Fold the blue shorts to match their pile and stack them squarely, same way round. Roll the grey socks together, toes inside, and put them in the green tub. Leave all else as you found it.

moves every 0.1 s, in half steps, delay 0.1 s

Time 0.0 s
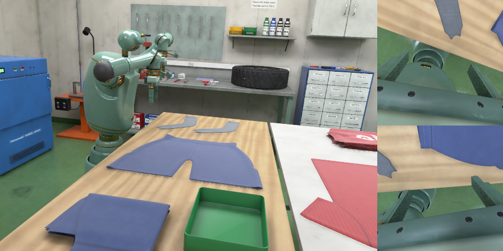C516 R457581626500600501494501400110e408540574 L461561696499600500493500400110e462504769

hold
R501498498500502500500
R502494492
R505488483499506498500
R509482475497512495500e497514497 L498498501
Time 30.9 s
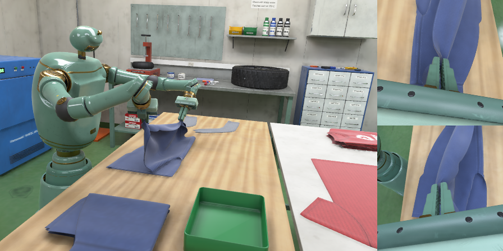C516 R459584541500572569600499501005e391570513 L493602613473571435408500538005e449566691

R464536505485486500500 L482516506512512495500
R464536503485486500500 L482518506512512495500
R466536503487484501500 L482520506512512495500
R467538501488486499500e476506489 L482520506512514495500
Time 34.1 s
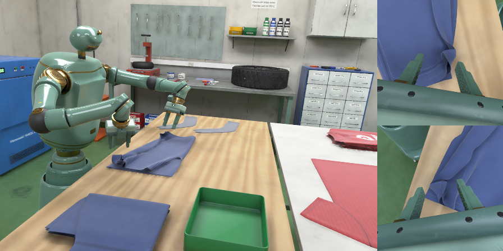C516 R432612539486590541594500534060e370578505 L478613623472590468425500566060e449567698

R515446467492532500500 L506444524507470498500
R521448460492530500500 L509446527507470498500e499454533
R526452457492530500500 L509452529507470496500
R531458452490532497500 L509456529509470496500
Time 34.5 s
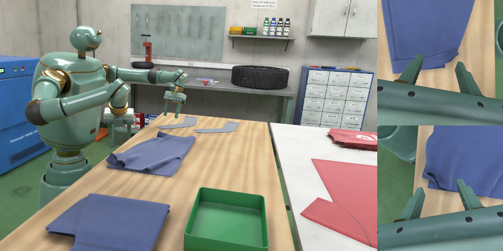C516 R436599532494593537599501511060e370570503 L480600628481593467412499548060e449558706

R535466447490530497500 L510462532509470498500
R537472446492528500500 L510468532507470498500
R531482454492524500500 L509480527505478497500
R521490468494516498500 L506488518505486497500
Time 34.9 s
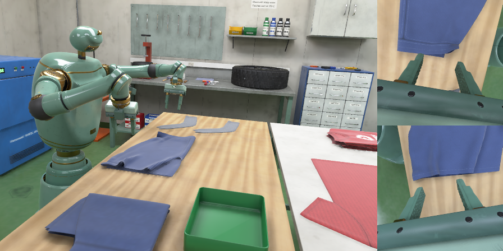C516 R443592521503595532599501489060e374566503 L482592635491595470403500526060e448550712

R510496484496508499500 L502494509502492499500
R503500495
R500500500
hold
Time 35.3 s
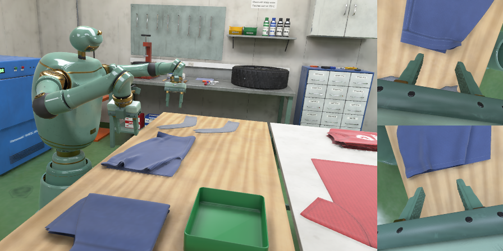C516 R447591516505596529598500481060e376565504 L483591637495596471402500519060e447548714

hold
hold
R498500499
R500502500
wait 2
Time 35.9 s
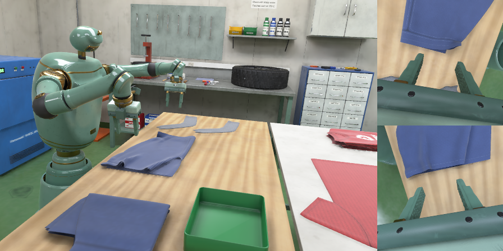C516 R447591516505596529598500481060e376565504 L483591637495596471402500519060e447548714

L499498502
hold
L500498500500498500500
R500500500 L498498499500496500500
R504504501 L496500501502492501500
R507506504 L496500501501488502500
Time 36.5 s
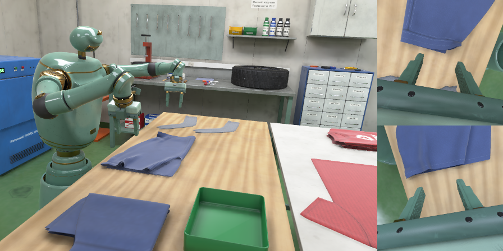C516 R447591516505596529598500481060e376565504 L483591637495596471401500517060e447548714

R509508505498500499500 L496500501501484502500
R513512506 L494500500503480503500
R515514506496500501497 L492500500503476503500
R517516507 L490502499505472503500
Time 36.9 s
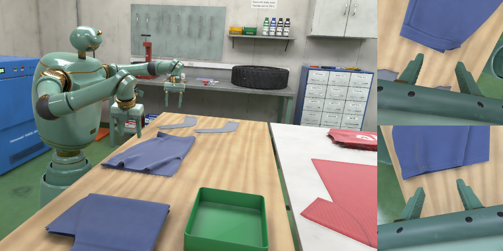C516 R450594517505596528598500481060e378566505 L482591637497596472400498503060e447547715

R517516507496500501500 L492502500505468503497
R517518507e519518513 L490502499505468503500
R517520507496500499500 L490504499505468505500
R517520507496500499500 L490504497503468505500
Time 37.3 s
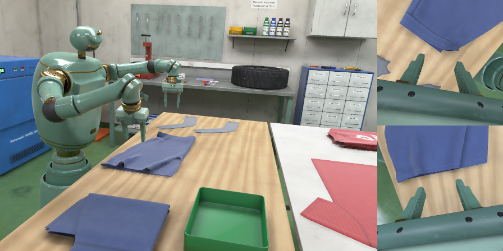C516 R454598519504597525598500481057e382569508 L480592637500597476402495480057e447544715

R517520507496500501500 L490506497503468503500
R517520507496500501497 L490508499505468503500
R515522506496500501500 L490508499505468503500
R515522506496500501500 L490508497505466505500
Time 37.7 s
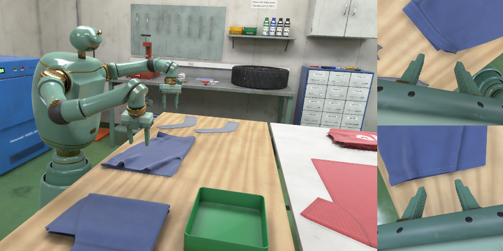C516 R457602520504597522598500481054e386572510 L479593636503598479409494459057e446541714

R513522506 L490510497505466505497
R511520505496500499500 L490510499505468503500
R511520505496500499500 L490512497505468503500
R511522505496500501497 L490512497505468503500
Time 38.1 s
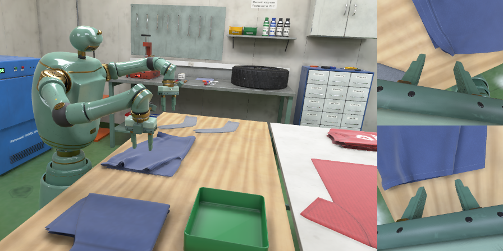C516 R461608521504598519598500481054e389574512 L476596636504599485425493434054e446539712

R511524505496500501500 L490514497505468503500
R509522505496500501500 L490514497503468505500e500486485
R509522505496500499500 L488516497503468505500
R509522505496500499500 L488516497505466503500
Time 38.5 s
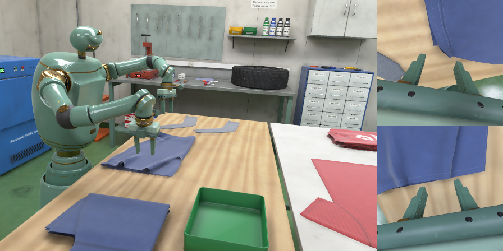C516 R463613522503599517598500481051e391577515 L475600635504599489444494417054e446536709

R507522504496500501500 L488518497505468503497
R505524505 L490518497505468503500
R505524505 L490520497505468505500
R505524503498500499500 L491522495505468505500
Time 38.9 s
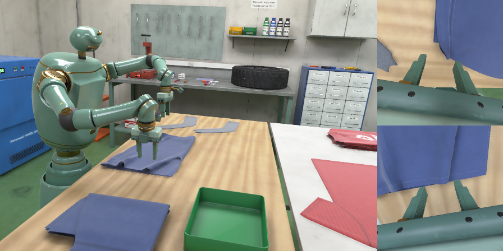C516 R465619523502599514598500481051e393580517 L472604635504600495467496406051e446534705

R505524503 L489522495505468503500
R505526503498500499500 L489524495503466503500
R505526503 L490526497503468503500
R503524505498500499500 L491530495503472503500
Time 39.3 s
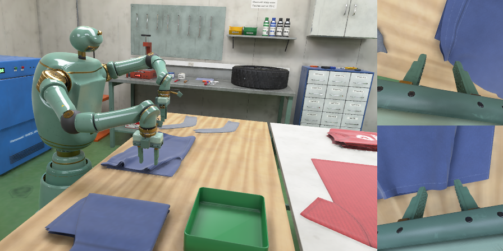C516 R466625524503599513598500481051e393583518 L470609633501600499492499400051e447534701

R503522505 L491538495501476502500
R501520502498500501500 L491552495500480500500
R501518502 L493560496500484500500
R502516501 L495556497500488500500
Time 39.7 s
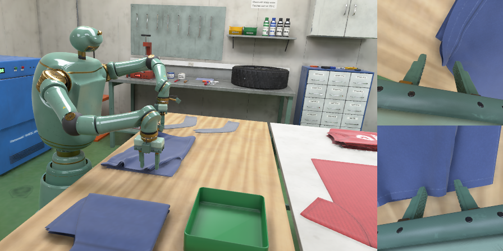C516 R467629524502599512598500481051e394585520 L469618632500600500508500400051e448537697

R500510500 L497542497500492500500
R499506502 L497526497500494500500
L496514499
hold
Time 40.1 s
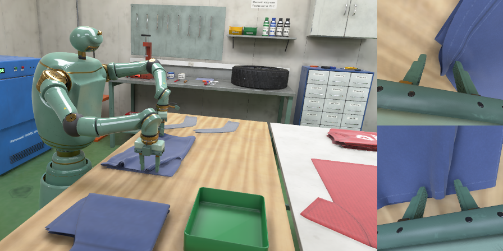C516 R467632525502599512598500481051e394586521 L468628632499600501516501401051e449542695

hold
hold
R500498500498500499490 L500498500498500499490
R502498501498500499481 L500498500498500499481
R502498501
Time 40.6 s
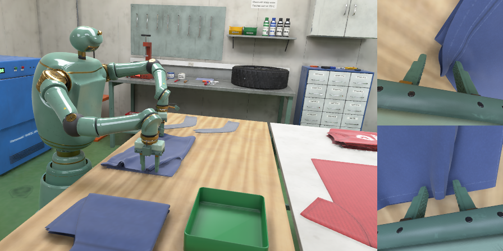C516 R467632525502599511598500481041e394586521 L468628631500600500516500401046e449543695

R502500499500500500491 L498500499500500500491
R502500499
R502498499500500500490 L498498499500500500491
R502498499
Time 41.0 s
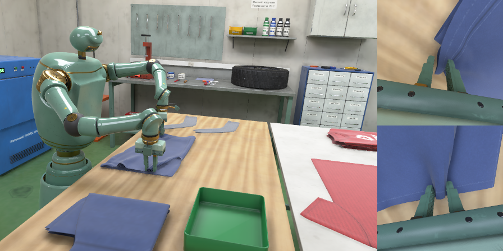C516 R468632524502599511598500481023e395586521 L468628631500600500516500401023e449543695

R502500501501500498493 L498498499500500500493
R504500501501500498493 L500500500500500500493
R502498499500500500494 L500500500501500498495
R502498499500500500494
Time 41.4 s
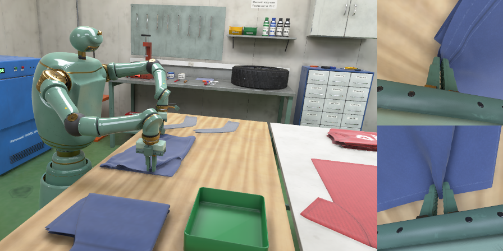C516 R469632524503599512598500481011e396586522 L468628631500600500516500401004e449543695

R500500500500500500495
hold
hold
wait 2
R502494501501500498500 L500494500496502501500
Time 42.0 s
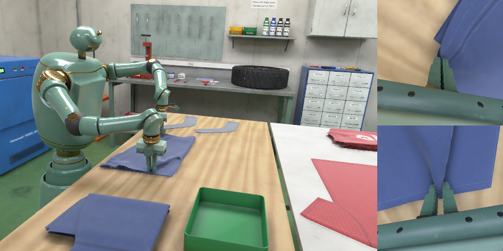C516 R469632524502599512598500481011e396586522 L468628631500600500516500401002e449543695

R504488499499500496500 L502488501492504500500
R509478498498502493500 L506482502484506498500
R511472497498502491500 L510476503478508498500
R513472497497500489500 L514474504473510499500
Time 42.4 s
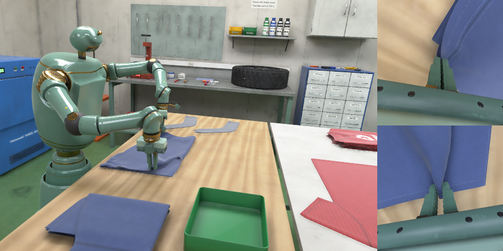C516 R471629524506599511598496480011e396585522 L469625631501600491512491401002e449543699

R515478498497502487500 L514472502471510499500
R515484498497502487500 L514474502472510497500
R513486499497500487500 L516476502472510497500
R513488497497502487500 L518478501471510499500
